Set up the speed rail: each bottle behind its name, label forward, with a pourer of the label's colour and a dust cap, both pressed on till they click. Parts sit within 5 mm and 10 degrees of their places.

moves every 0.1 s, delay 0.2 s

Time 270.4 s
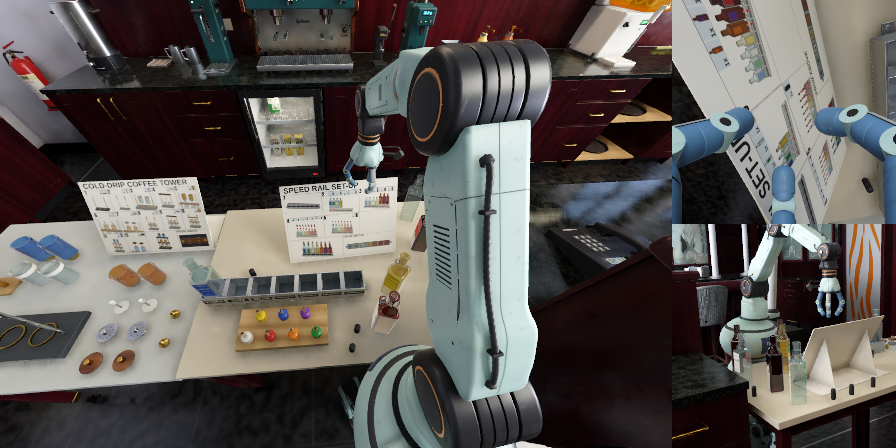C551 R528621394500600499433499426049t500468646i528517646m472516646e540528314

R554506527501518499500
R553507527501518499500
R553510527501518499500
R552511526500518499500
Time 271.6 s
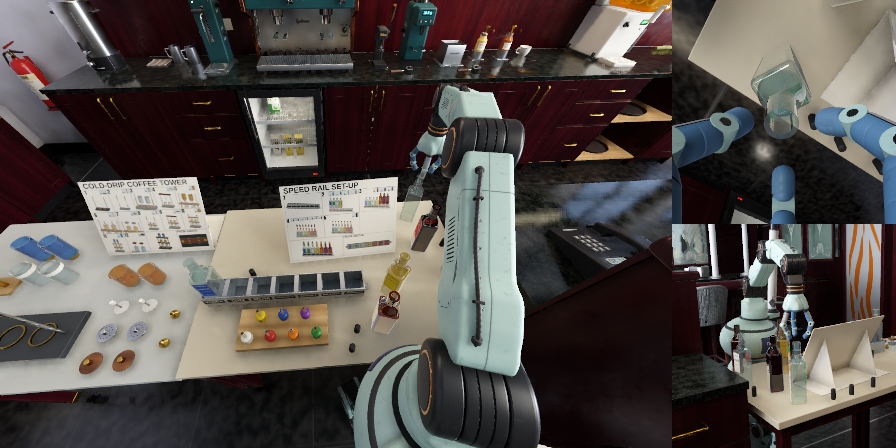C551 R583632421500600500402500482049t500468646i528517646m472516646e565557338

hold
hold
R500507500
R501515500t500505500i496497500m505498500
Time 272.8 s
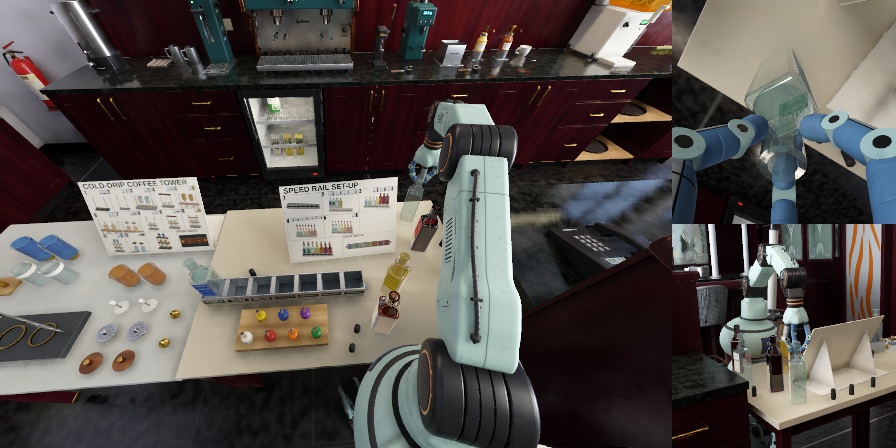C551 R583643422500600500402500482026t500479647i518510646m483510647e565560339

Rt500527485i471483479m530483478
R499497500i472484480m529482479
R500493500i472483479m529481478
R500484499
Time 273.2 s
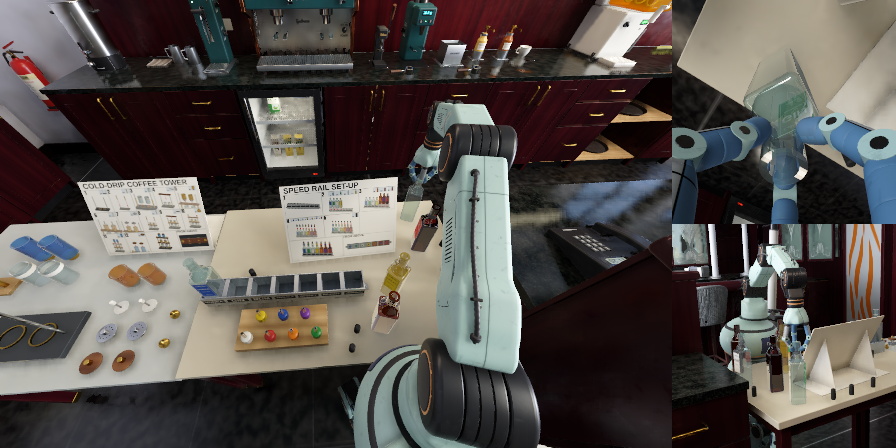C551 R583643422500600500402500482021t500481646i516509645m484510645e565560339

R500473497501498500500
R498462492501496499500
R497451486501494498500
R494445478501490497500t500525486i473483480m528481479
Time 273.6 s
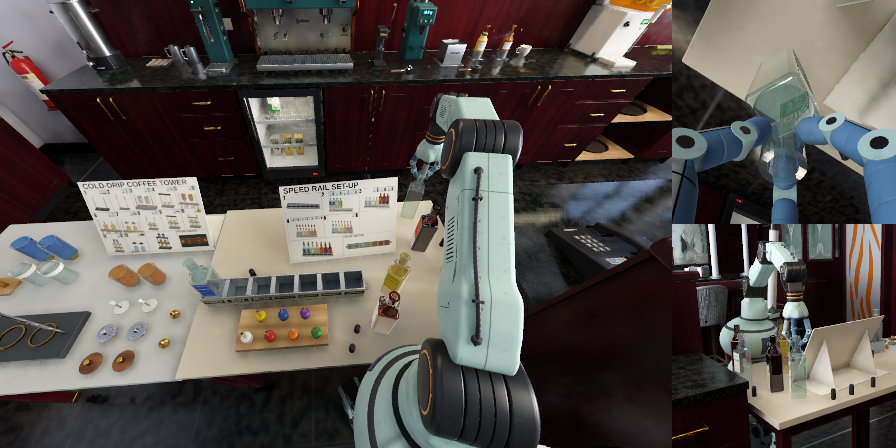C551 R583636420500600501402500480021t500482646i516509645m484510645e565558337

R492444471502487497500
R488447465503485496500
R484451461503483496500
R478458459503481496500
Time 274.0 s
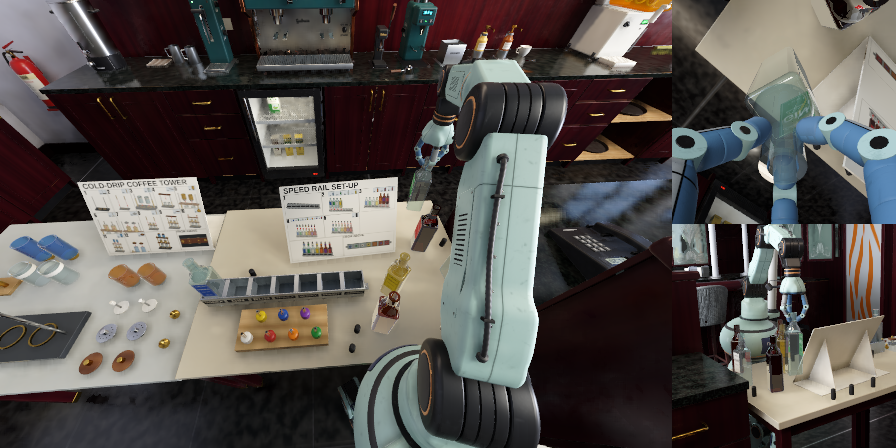C551 R581615411504600504406505465021t500482646i516509645m484510645e561540327

R473465458504481496500
R466472458504481496500
R460479459504481496500t500524486i473484481m527481479
R454488462504482497500
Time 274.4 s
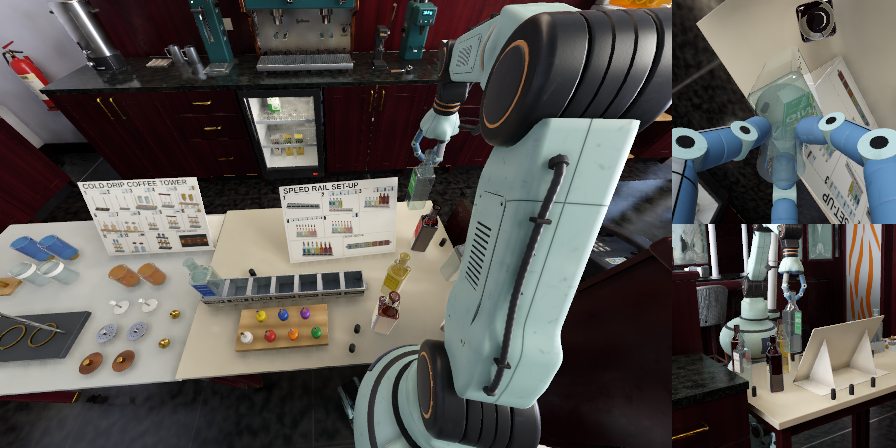C551 R571599393508599512420514441021t500481646i516509645m484510645e554520305

R450495465504483498500
R448501468505483498500
R445504470505483498500
R444506472505484499500
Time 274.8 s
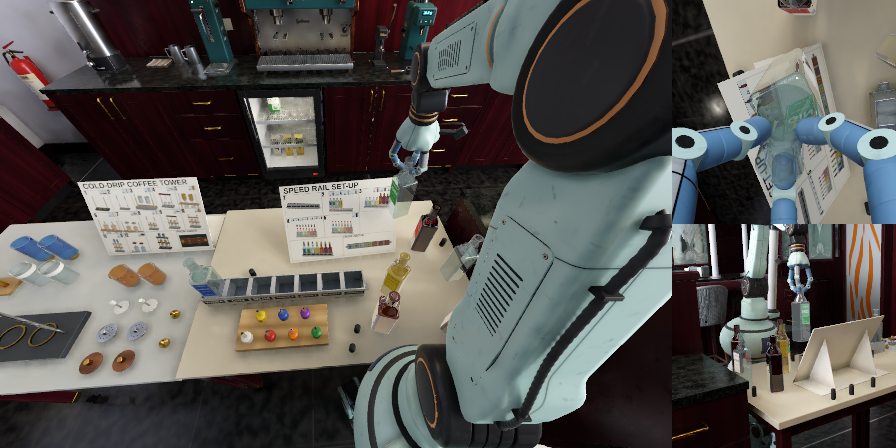C551 R550595377509597521440522423021t500481646i516509645m484509645e547511283

R445507473504484500500
R445507475503483500500
R444507477502483500500t500525486m528481479
R443507477501483501500
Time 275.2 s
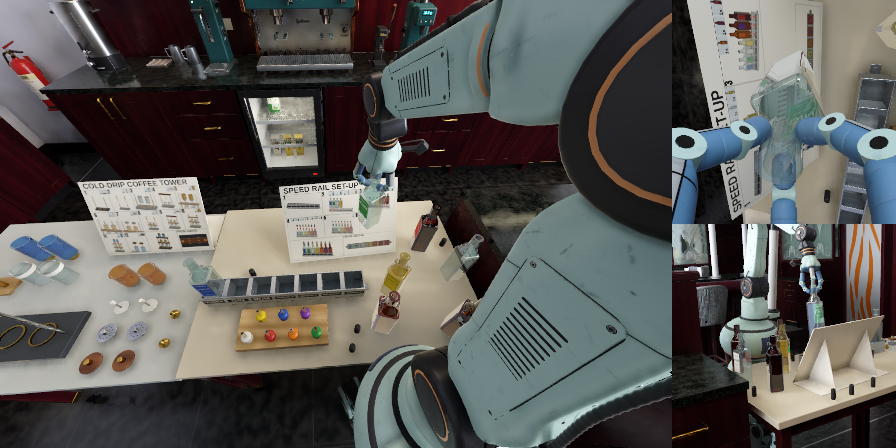C551 R526599365505596529461528412021t500481646i516509645m484509645e545508270

R443507477500483501500
R443507477500483501500
R443507477500483501500i475484483m527482480
R443507477500483501500
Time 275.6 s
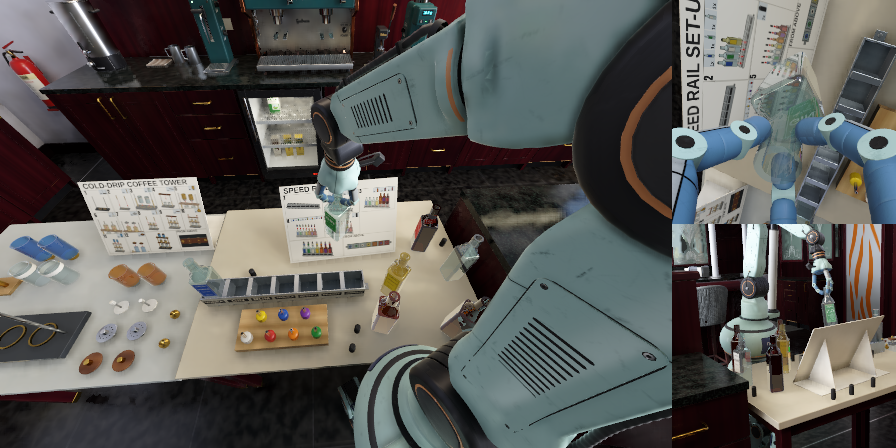C551 R502603355497595530484529406021t500481646i515509645m484509645e544507268

R443507477500483501500i476485484
R443509477500484501500
R444510477500484501500t500525486m526482481
R444511477500483501500i477485484
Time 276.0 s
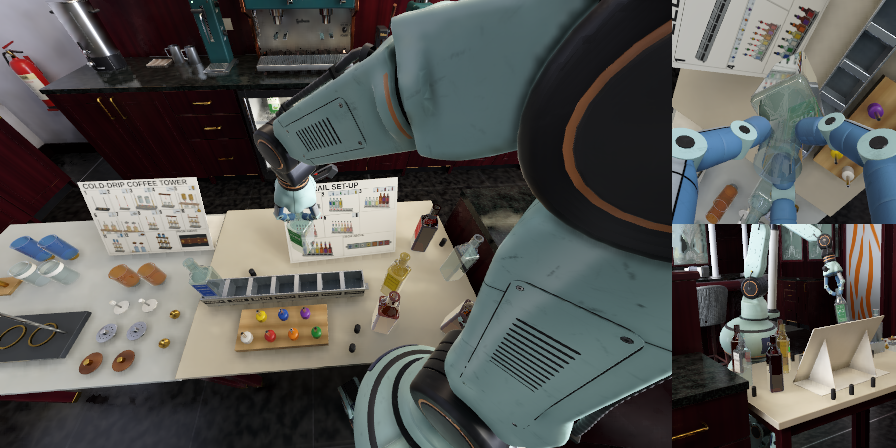C551 R477607344490595528509529405021t500481646i516509645m484509645e539508271

R444512478500484501500
R444515478500484501500
R446516478500484502500
R451516480500486502500
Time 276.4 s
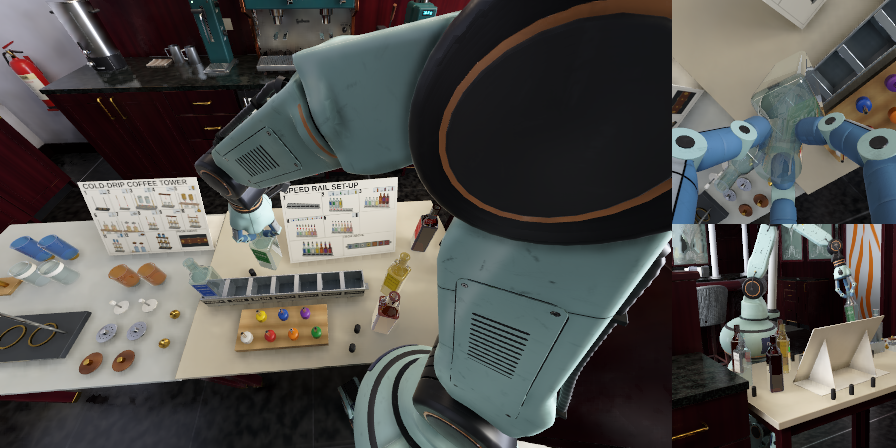C551 R453613334484596525532529410021t500481646i516509645m484509645e529511276

R457516483500488501500
R467514487501490501500
R477511492501493502500
R487507496500496501500
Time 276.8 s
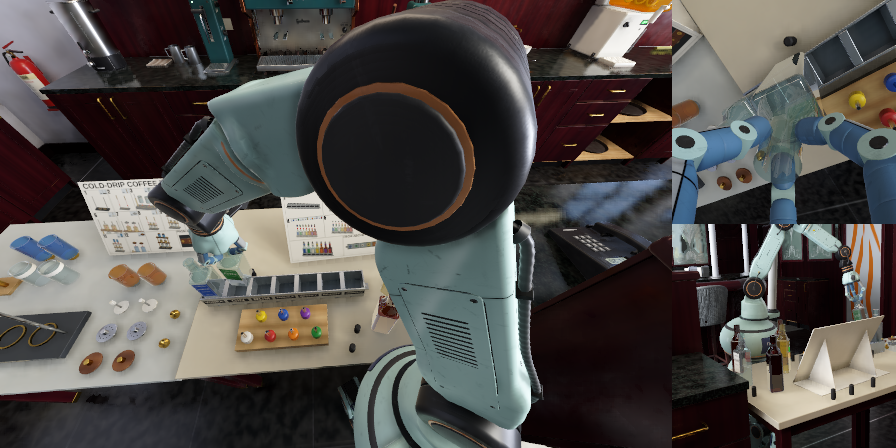C551 R433621325479596521549529418021t500481646i516509645m484509645e515517280

R494504498500498501500
R498501499
Ri478485485
R500497500
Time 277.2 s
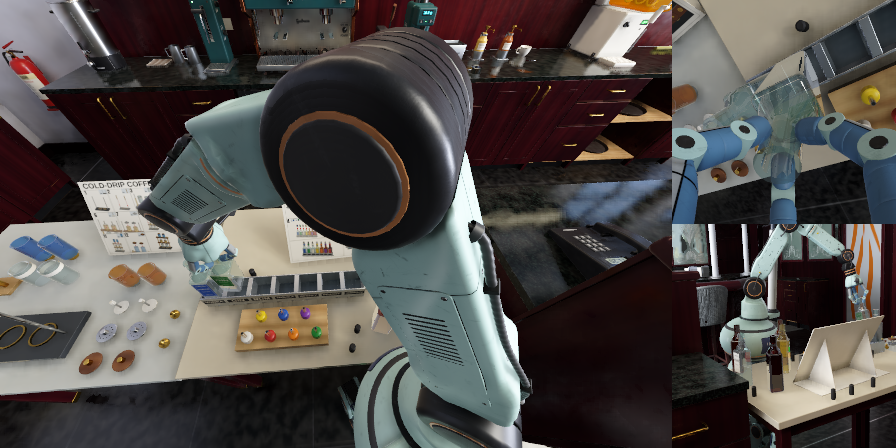C551 R427624323477595519554529421021t500481646i516508644m484509645e510520281

hold
R501498500
R501499500501500501500
R501500501501499501500
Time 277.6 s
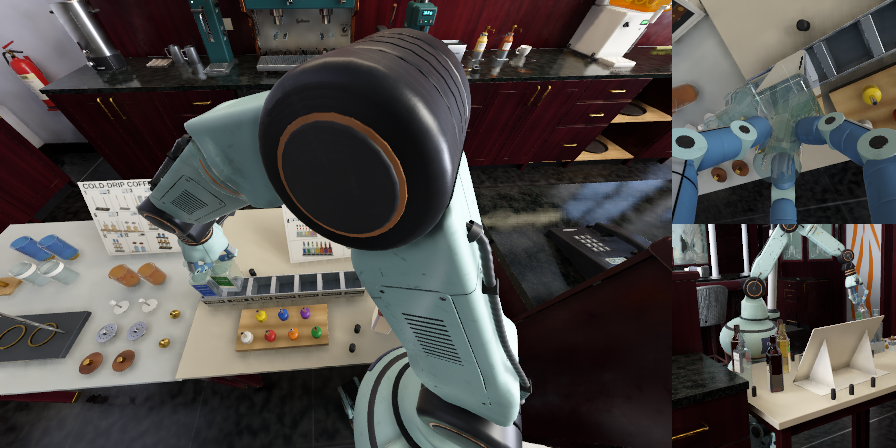C551 R427624323477595519554529421021t500481646i516508644m484509645e510520281

R502501501
R503502500500498501500
R506502496
R509501492
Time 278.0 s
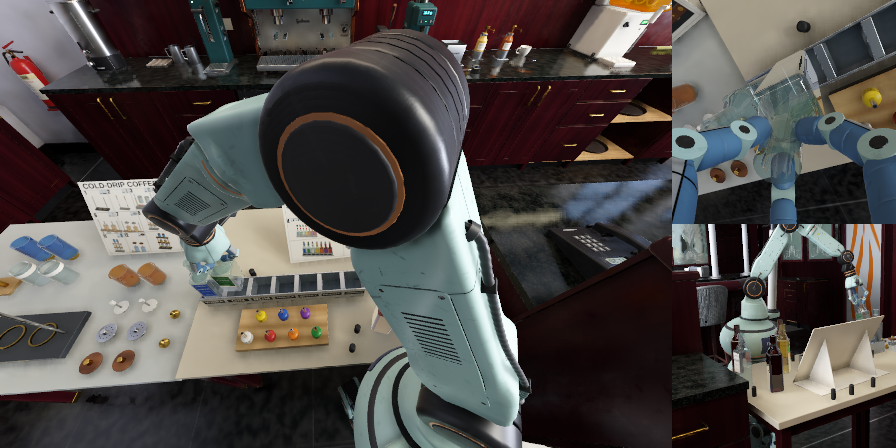C551 R428626324476595519554530421021t500481646i516508645m484509645e509520281

R511501490501500500500
R509502491
R503506498498500498500
R495510505496500496500t499525485i478485486m525481481
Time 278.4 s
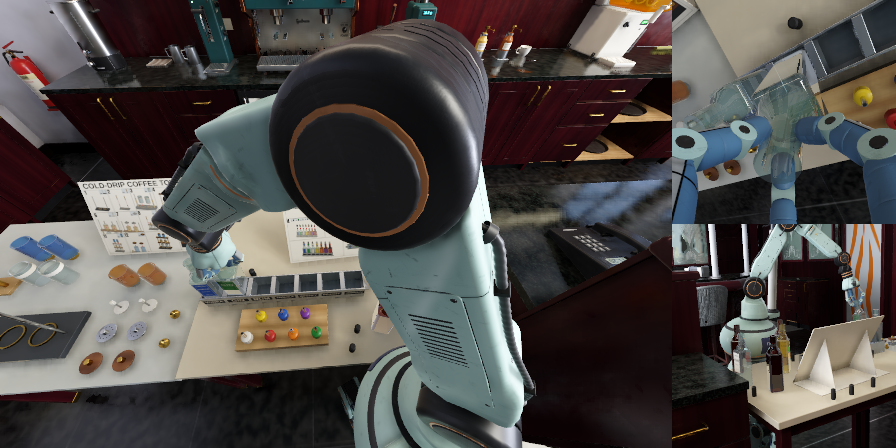C551 R431628321476595519555530422021t500481646i516508645m484509645e511519280

R487514511493500492500
R483518514491500490500
R481520516490500490500
R483519515491500490500
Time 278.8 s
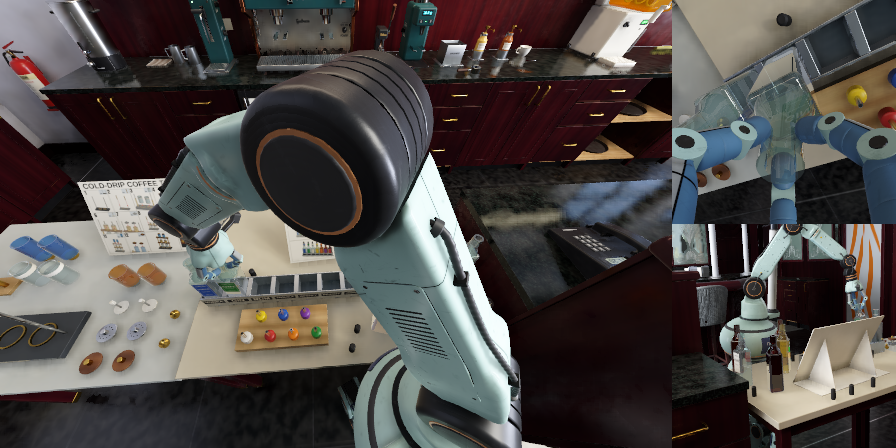C551 R428633323485598512557519420021t500481646i516508645m484509645e505523284

R488514511493500493500
R493508506496500496500
hold
R500498500
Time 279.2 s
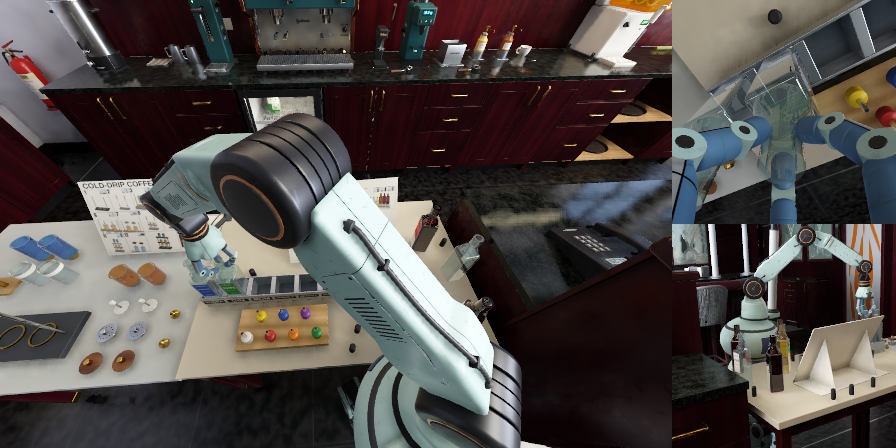C551 R422642328498600500559501419021t500481646i516508645m484509645e492537292

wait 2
R500500500t500513494i488492494m514489492
R500499500t500501500i499500500m501500500
Rt500498500i502501500m498501500
R500497500t500496500i504502500m497502500
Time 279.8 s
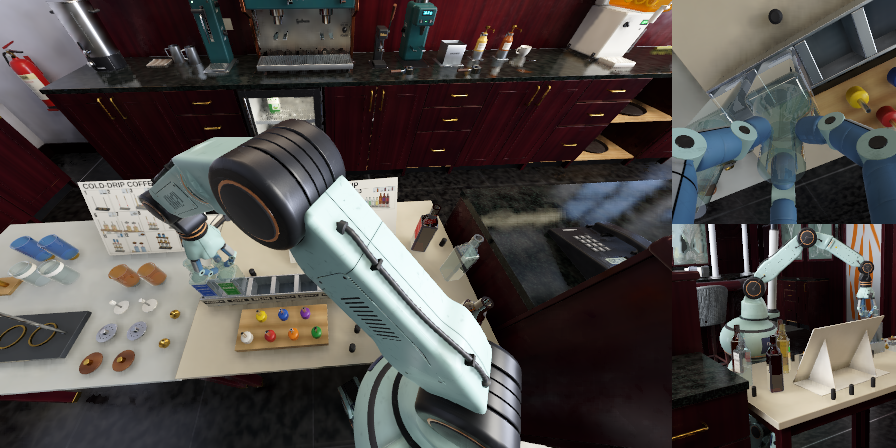C551 R421642329498600499559501419022t500481646i516509645m483509646e490539293

R500492500t500496499m497501499
R500487500t500501500i500499500m501499500
R501482500t500492500i507504500m493504500
R503479501500501500500i508505501m492505501
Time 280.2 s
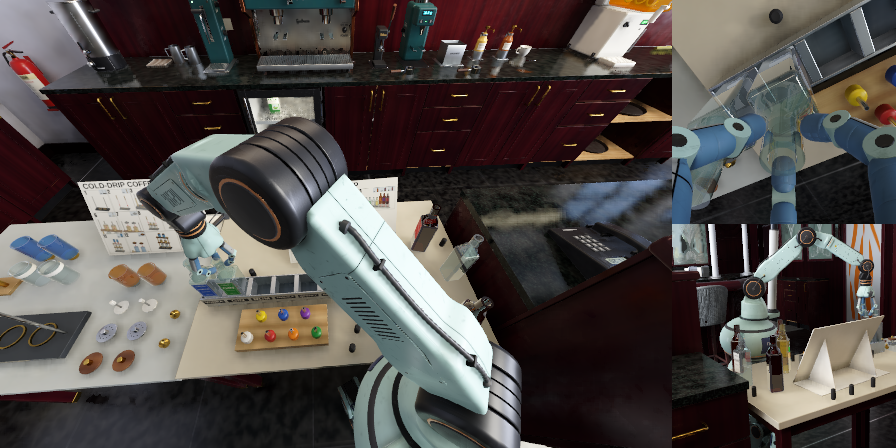C551 R421640329498600499559501419030t500476646i520511646m480511646e491538293

R514480502500504500500t500492500
R528483503499508499500t500496500
R543485504499512499500i502502500
R553487506500515500500m499501500
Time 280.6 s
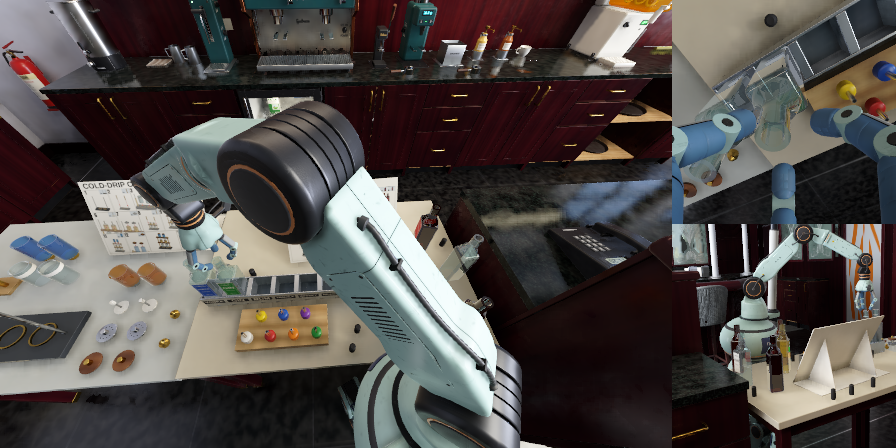C551 R426631329498600499555501417045t500469646i527515646m473515647e495534292

R557488506500516500500
R559489506500516499500
R560492506500516498500
R559494506499516499500
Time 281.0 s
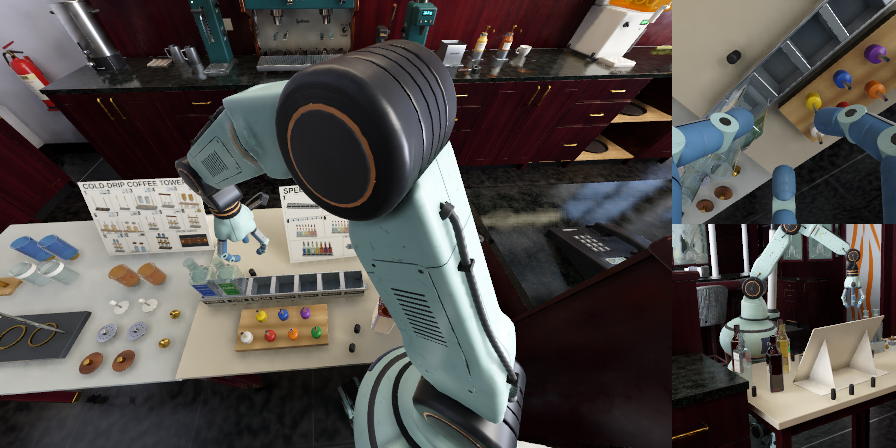C551 R445626332497600499538500408048t500468646i528516646m472516647e510523289

R560496507499517499500
R560498507500517499500
R560500506500517498500
R559501506500517498500
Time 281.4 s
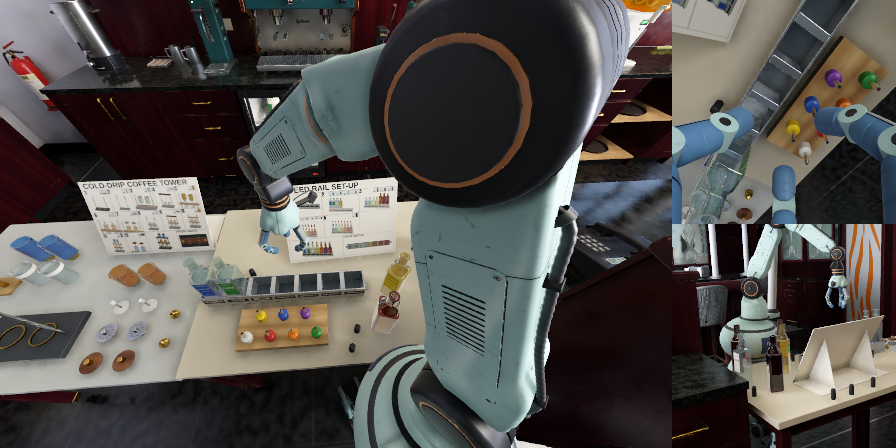C551 R474624335498600499511500401048t500468646i528516646m472516647e525515284

R560501507500517499500
R560501507500516499500
R561500507500516499500
R560500506499516498500
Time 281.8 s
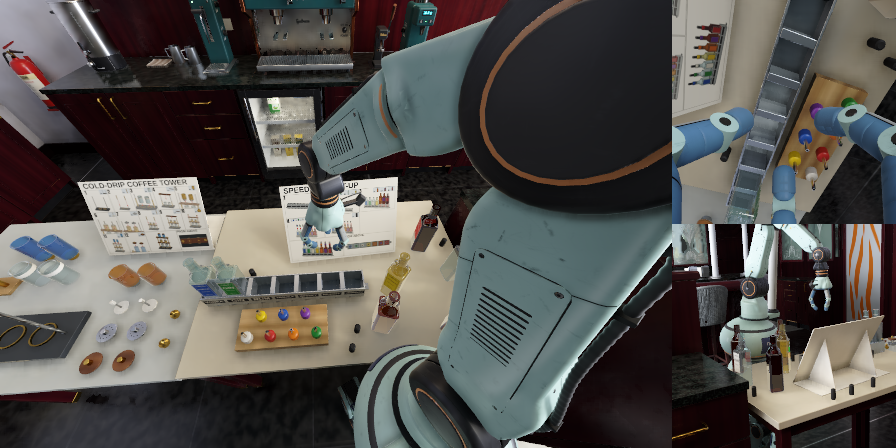C551 R500624338498600500486499401048t500468646i528516646m472516647e537510279

R559499506499517498500
R560499507500517499500
R560498507500516499500
R560498507500516498500
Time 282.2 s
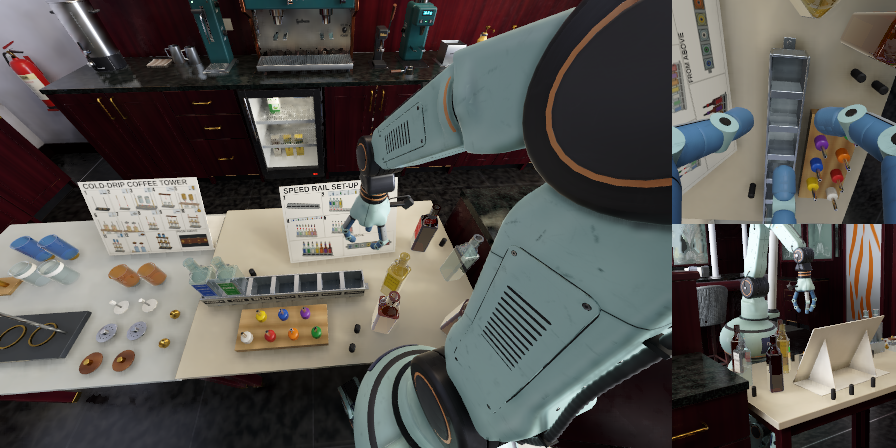C551 R526624340498600499462499408048t500468646i528516646m472516647e544508275

R560498508500517498500
R561498508500517499500
R560500507500516499500
R561502508500517498500
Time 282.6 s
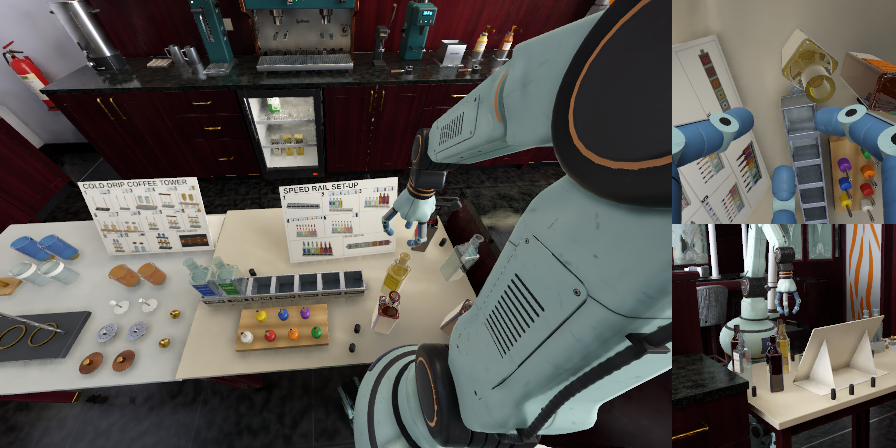C551 R552623344498600500440499420049t500468646i528516646m472516647e547508274

R561505508500517498500
R561506508500516499500
R561508508500516499500
R559510507500516498500
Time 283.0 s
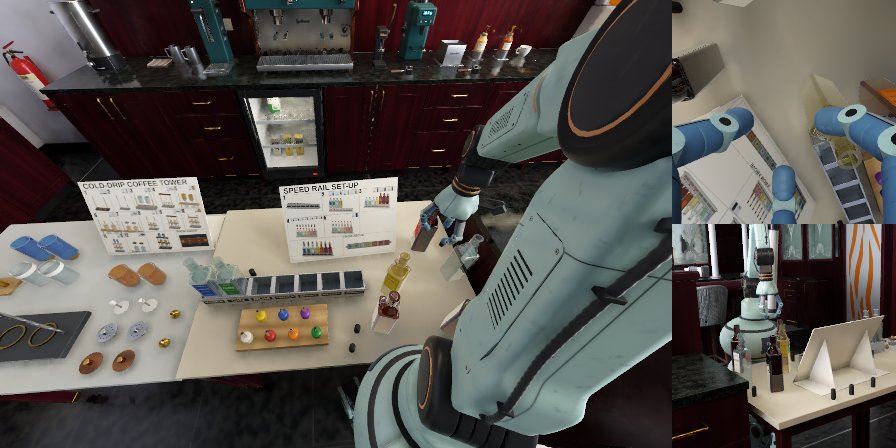C551 R578624346499600500422499438049t500468646i528516646m472516647e552510280

R556512507500516498500
R549513507500514499500
R535512505500509499500
R520510503500505499500
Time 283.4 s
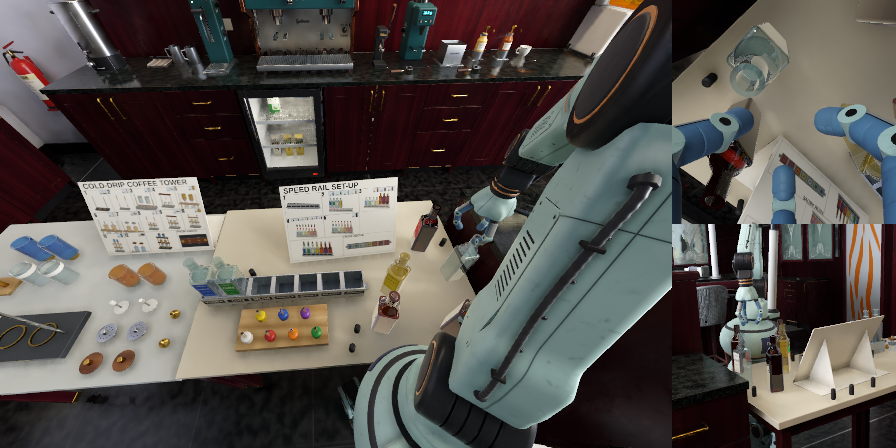C551 R603628349499600500409499458049t500468646i528516646m472516647e562514290

R509506502
hold
hold
hold
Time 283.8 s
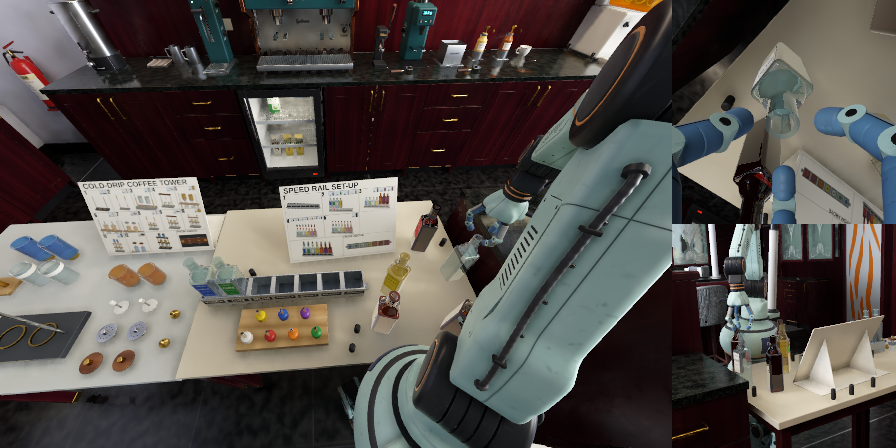C551 R611632350499600500407500464049t500468646i528516646m472516647e569517295

R499508500
R499516500t500505500i495497500m505497500
R499522500t500511500i490494500m511494500
R500523501t500511500i490494500
R500520500t500505500i496498500m504498499
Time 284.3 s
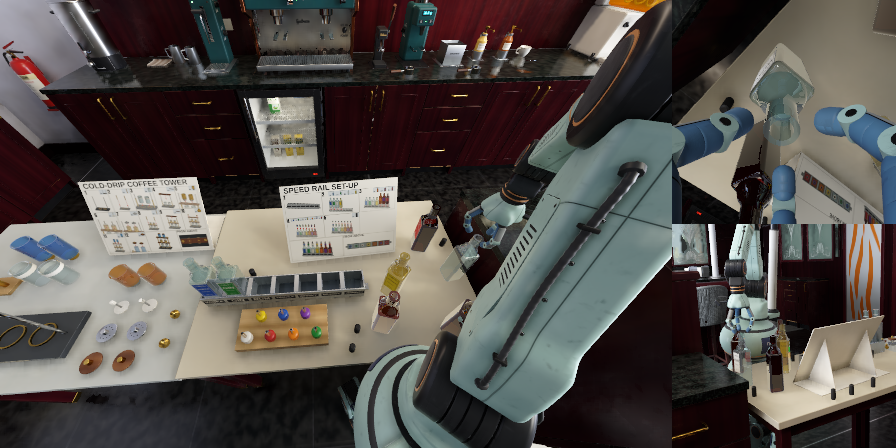C551 R611635350500600500407500464047t500469646i527516646m472516647e570518297

R500513500t500507497i490494495m510494495
R499506500t500516492i479488488m521488487
Rt500524487i471483480m529483480
Rt500519491i478487487m522487487
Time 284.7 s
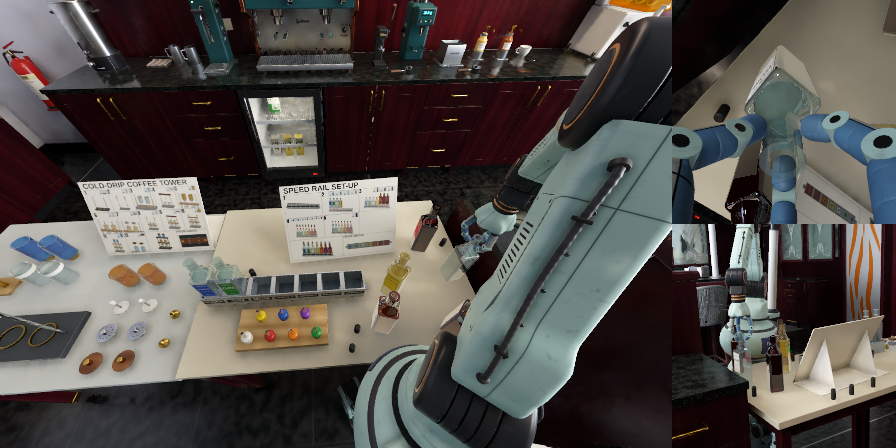C551 R610643350500600500407500464026t500478646i518510646m482510646e572521301

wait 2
R500498499
R499494500
R496489501500502500500t500519490i477486485m524487485
R490483503499503500500t500522488i473484481m527485482
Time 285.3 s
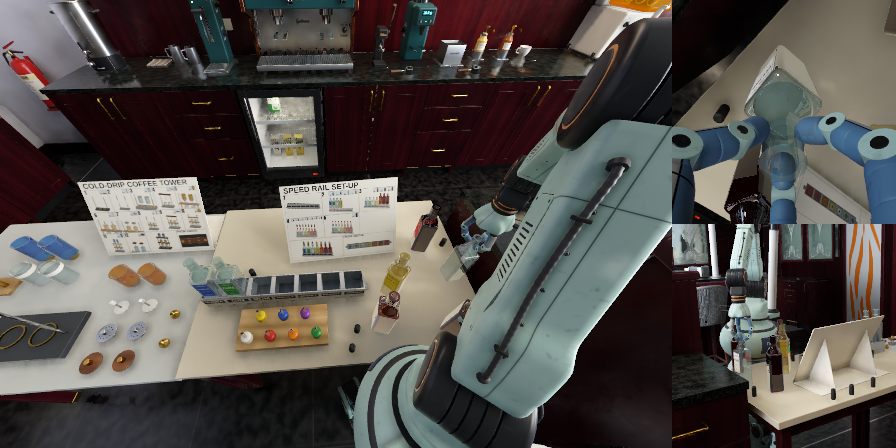C551 R610643350500600500407500464021t500480645i516509645m484508645e572521301

R479480505498506501500t500524486i470483478m529484478
R469477508498509502500t500526485i469482476m530483477
R459477510497512503500
R452478511496514504500
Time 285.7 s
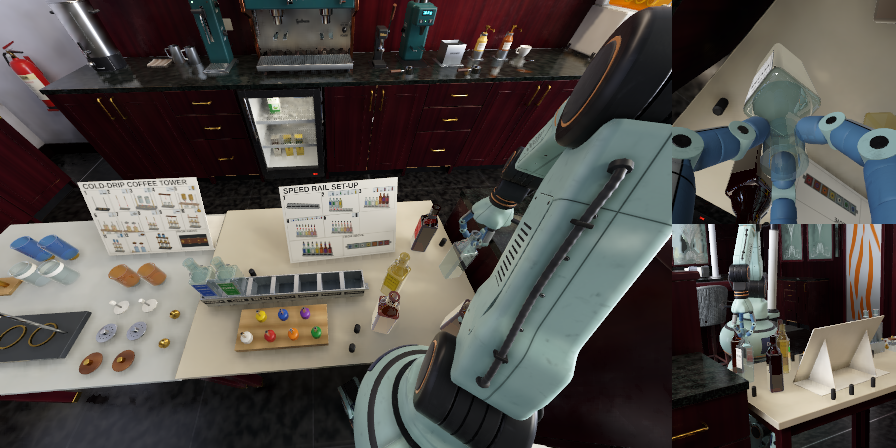C551 R605638352499600499405499469021t500481645i516509645m485508645e568519298

R447481511496515505500
R444483512496516506500
R442486510496517506500
R441488508496517506500
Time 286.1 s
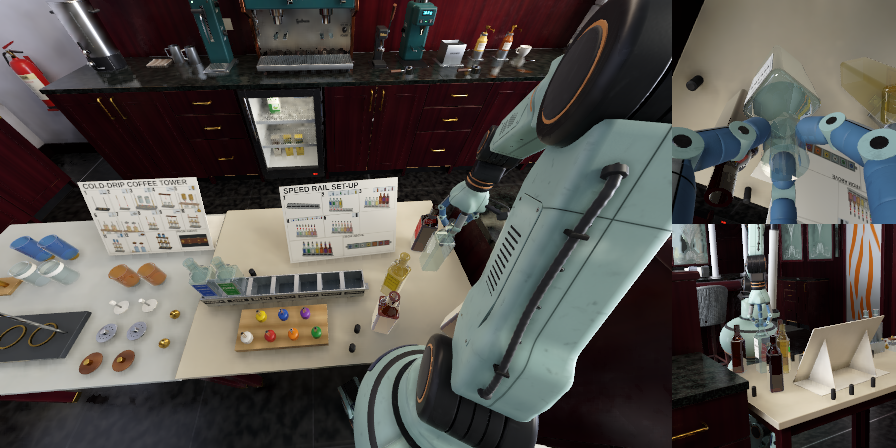C551 R585630356494600494401493489021t500481645i516509645m485508645e560516296

R440490504497518507500
R440492499497518507500
R440493494498518507500
R440494490498518507500
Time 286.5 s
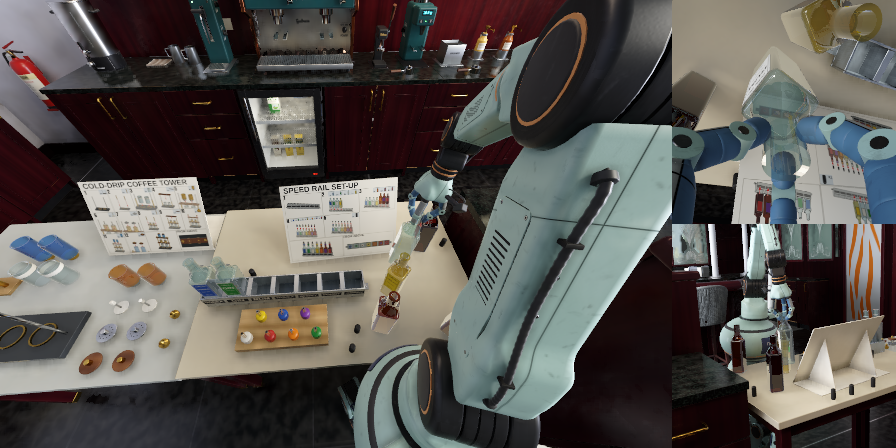C551 R560625359484598492402485515021t500481645i516509645m485508645e553515294

R440493485498518507500
R442493482499517506500
R442492480500517505500t500524486i468481475m530484477
R443491480500517503500
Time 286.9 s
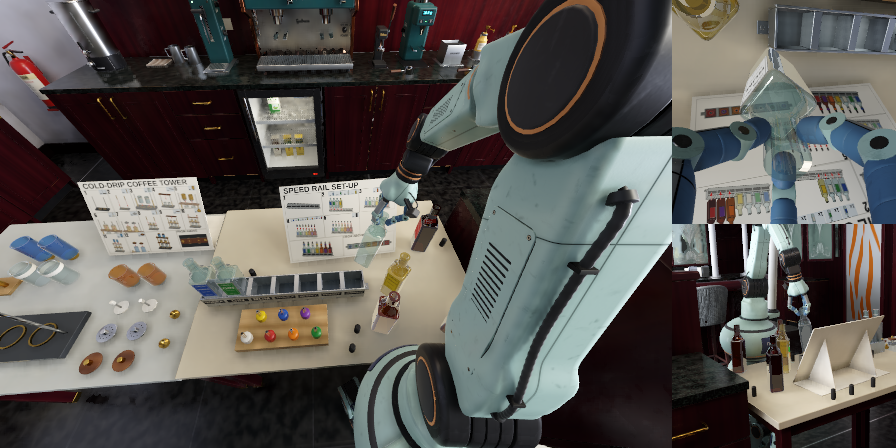C551 R533623355474596495411478540021t500481645i516509645m485509645e547512288

R442490479500518502500
R441490479500518502500
R442491479500517502500
R442493480500517501500i468481474m530483477
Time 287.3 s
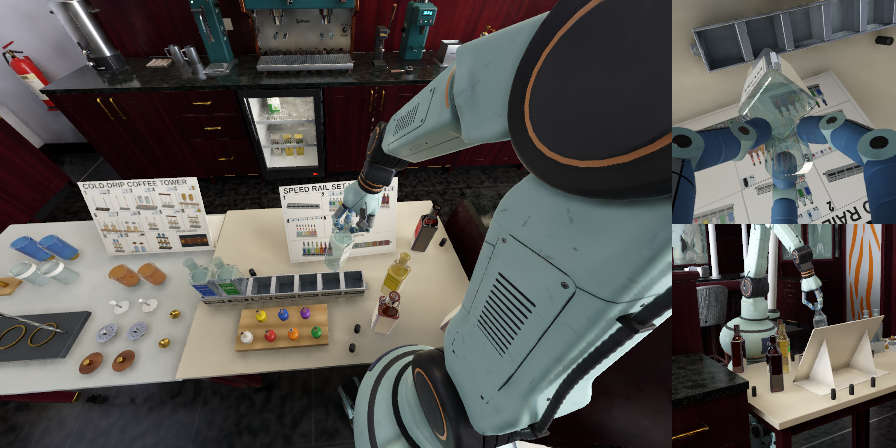C551 R508620346471596502425476561021t500481645i517510646m485509645e543509277

R441496481500517501500
R441499481500517502500
R441501480500518502500
R442503480501517502500
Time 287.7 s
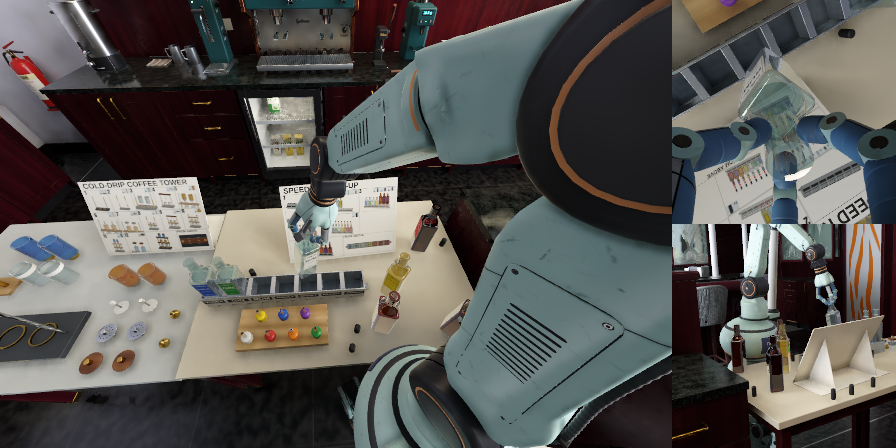C551 R483618338473596510443476578021t500482644i517509646m485509645e540508273

R447505481501515502500
R454506484500514502500t500523487i467481473
R465506488500511501500
R475506491501507501500
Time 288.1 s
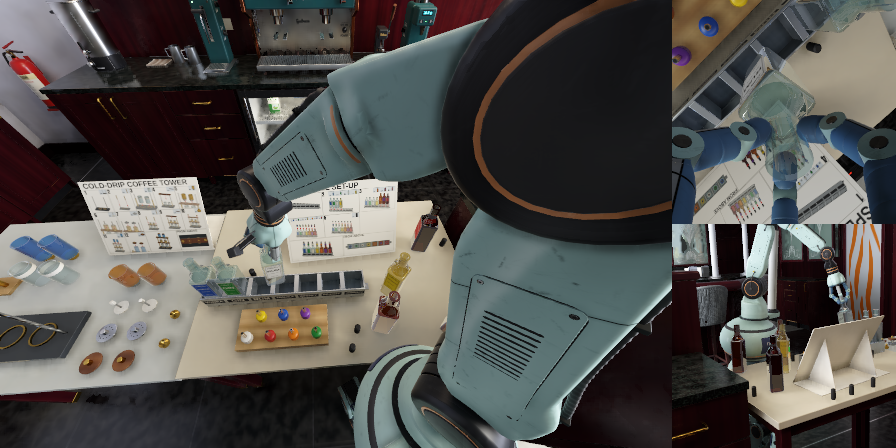C551 R459621329475595517464475590021t500482645i517509646m485509645e531511276

R486504495501504501500
R493502498
hold
hold
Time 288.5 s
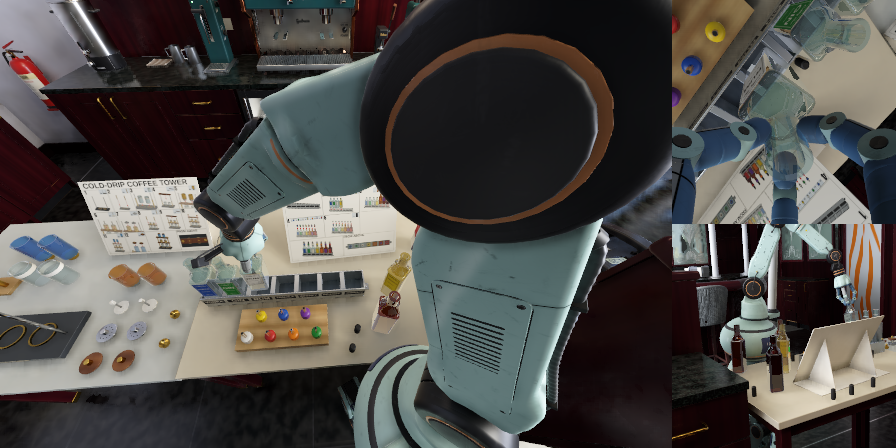C551 R447624325478595520476475594021t500481645i517509646m485509645e523513278

R501497499500500502500
hold
hold
R500500500501500500500
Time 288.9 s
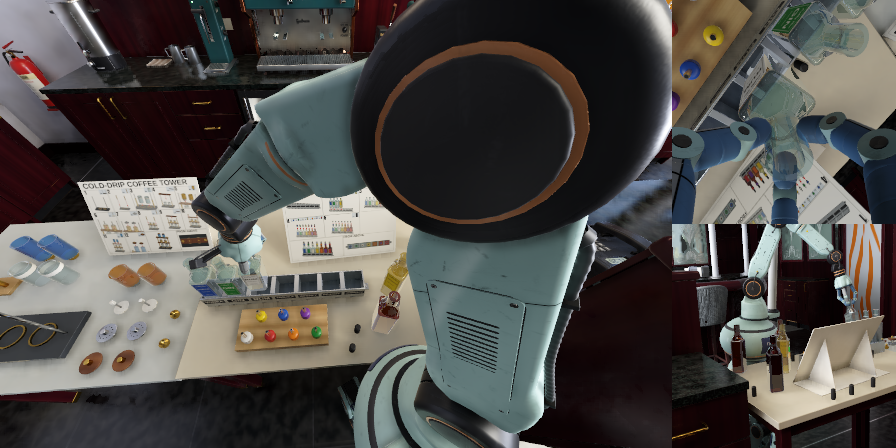C551 R447624325477595520476475594021t500481645i517509646m485509645e522514278

R499502501
R499503501
R500502500500501501500
R505502496
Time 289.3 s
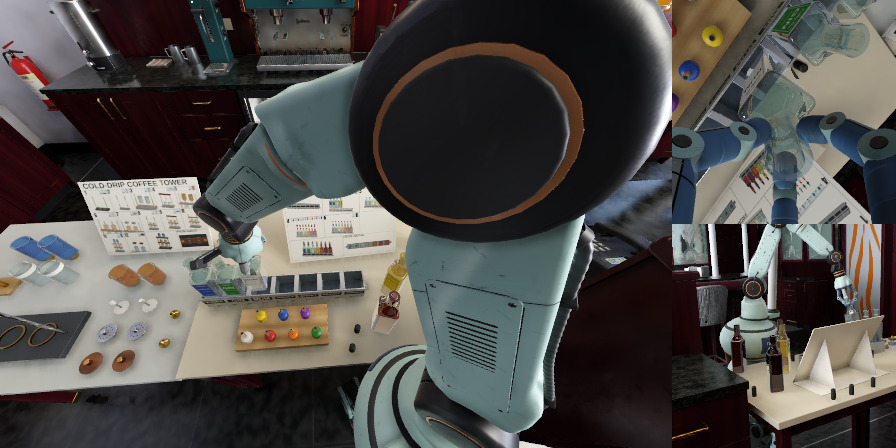C551 R446625325477595520477475594021t500481645i517509646m485509645e522514278

R509502492t501523488i467481472
R511501490
R510502491
R503505498499500498500
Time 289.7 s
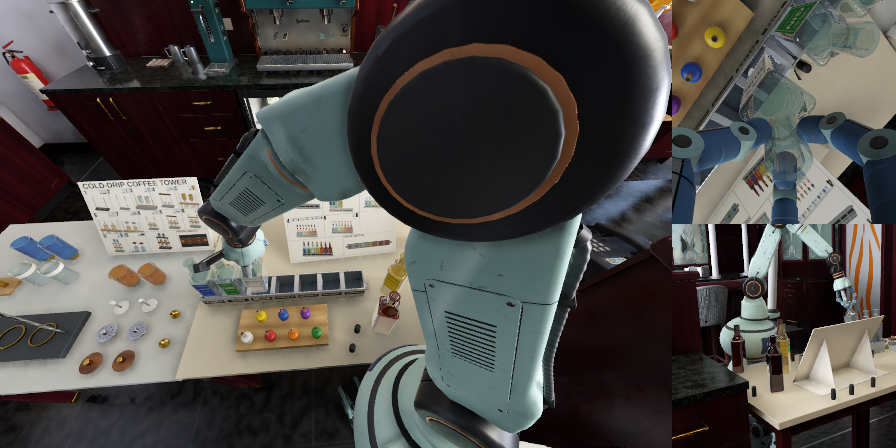C551 R448627324477595520477475594021t500481645i517509646m485509645e522514278

R495509505496500495500
R488515512493500493500
R484519516491500491500
R483520517490500490500
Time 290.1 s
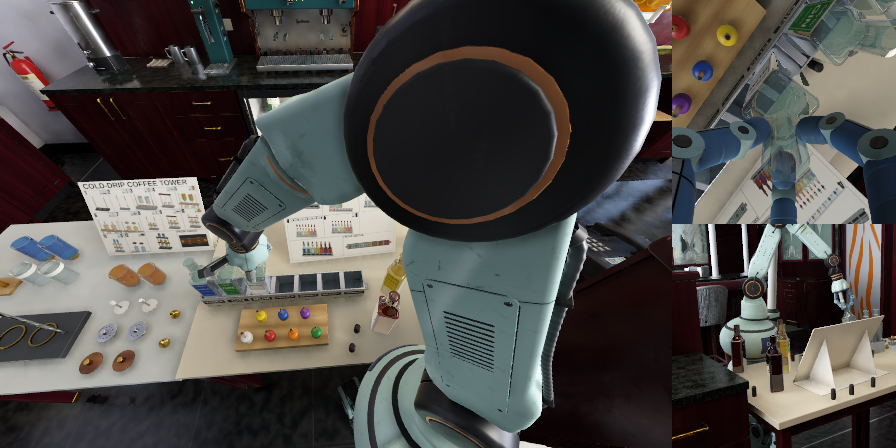C551 R449630322479596519477477594021t500481645i516509645m485508645e520515280

R484519516491500491500t501524486
R489514511494500494500
R494507506497500497500
R498501502498500499500
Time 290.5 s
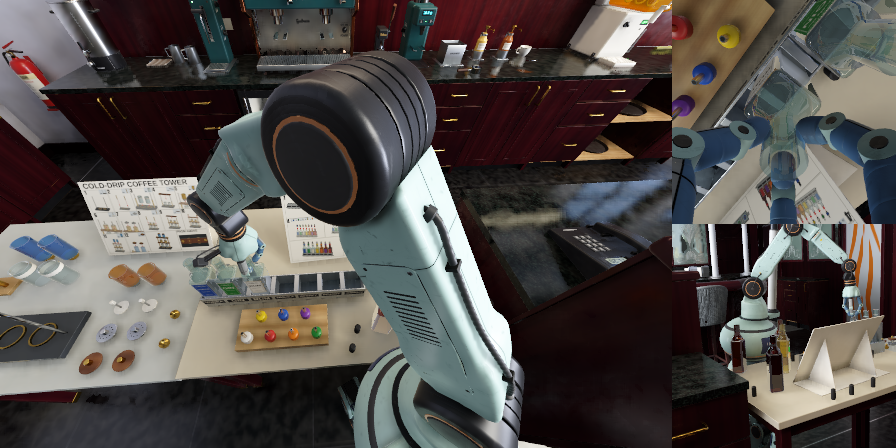C551 R442640329494600504475495597021t500481645i516509645m485508645e505526290

hold
hold
R501502500500500499500t501519491i474485482m524488485
R501501500t500507497i490495495m509496496
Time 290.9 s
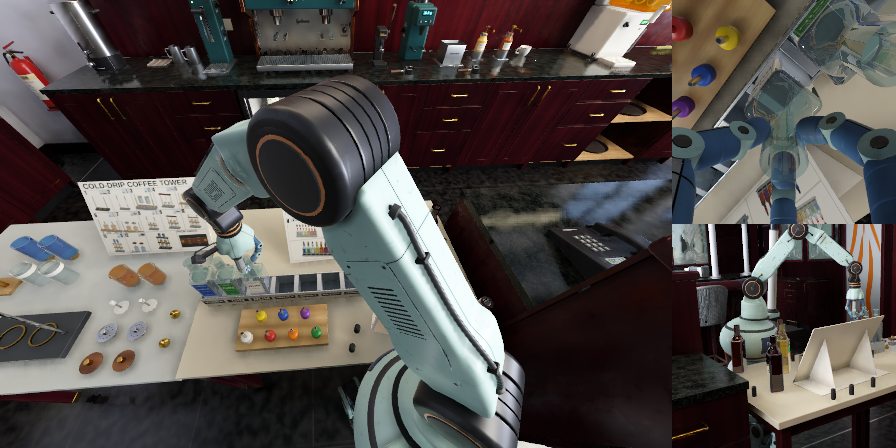C551 R441642331497600500475500597020t500481645i516509645m485508645e502529293

R500500500t500499500i501501500m499500500
R500499501t500497500i502502500m497501500
R500493501t500497500i502502500m497501500
R500487500t500500499i499500500m500500499
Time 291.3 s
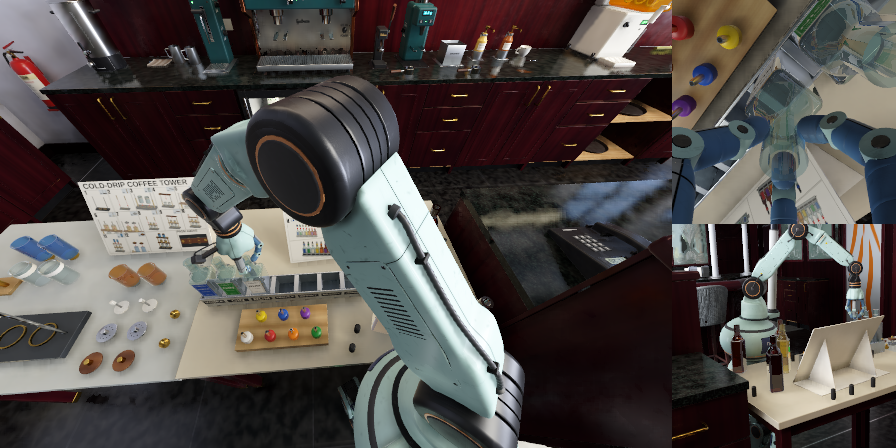C551 R441642331498600500475500597023t500479646i518509645m484509645e502529293

R501481500t500494500i506503501m493504501
R503478500t500491500i508504500m491506501
R514475500500503500500t500492501i508505501
R527475501500506500500m494504501
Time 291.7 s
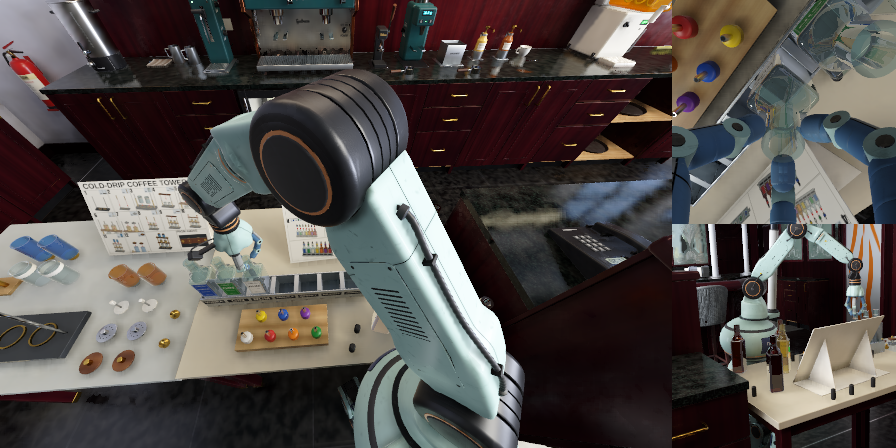C551 R441637331498600500475500597028t500476645i519511646m482510645e503528292

R542475501500508500500i503502501
R552476501500510499500t500499500
R558480502500511499500
R560485502499512499500
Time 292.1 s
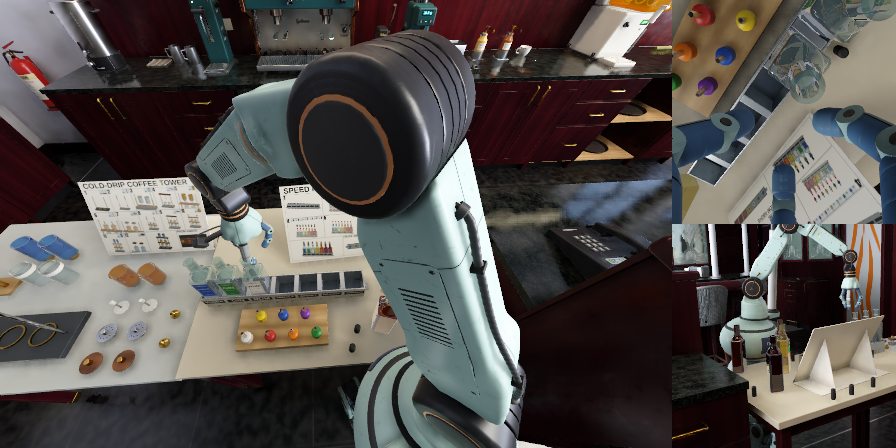C551 R452626331498600500482499598047t500468646i527516647m473515646e514520287

R561491501499512499500
R562497501500512499500
R563499501500513499500
R562499501499513498500
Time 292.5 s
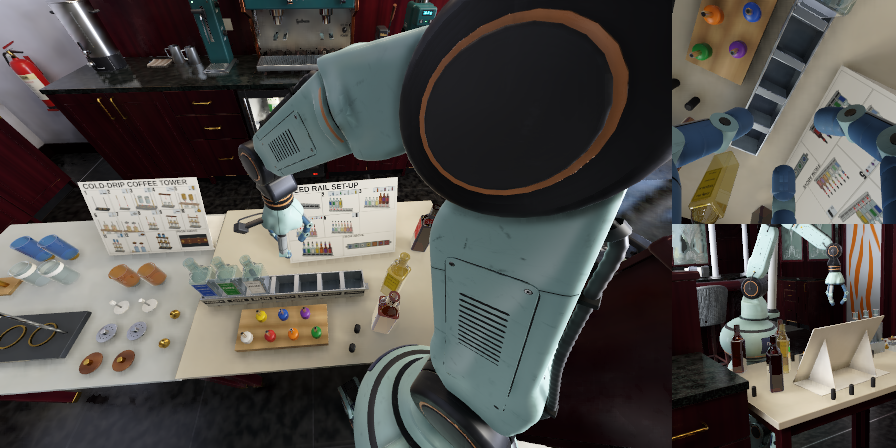C551 R477620332498600500499500600048t500468646i528516647m472516646e531512280

R562498502499512498500
R561498502500512499500
R562501501500512499500
R562505501500512498500
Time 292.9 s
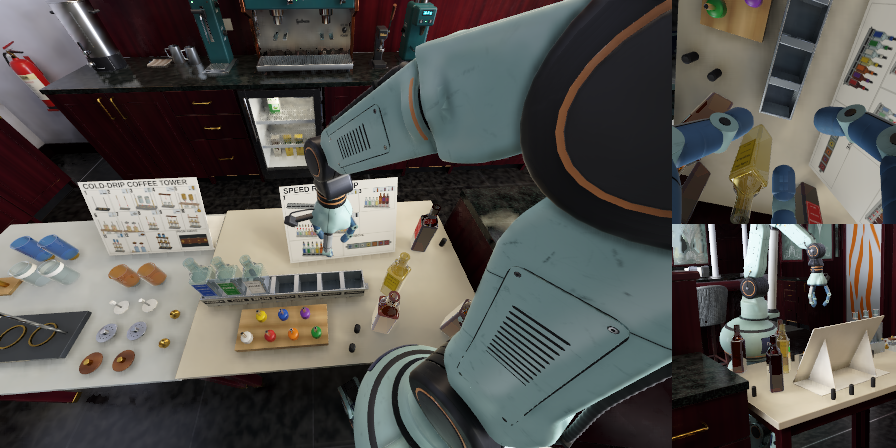C551 R504619333498600500518501598048t500468646i528516647m472516646e542508271

R561511501500512498500
R560517501500512498500
R555521502500511498500
R547523501500509499500
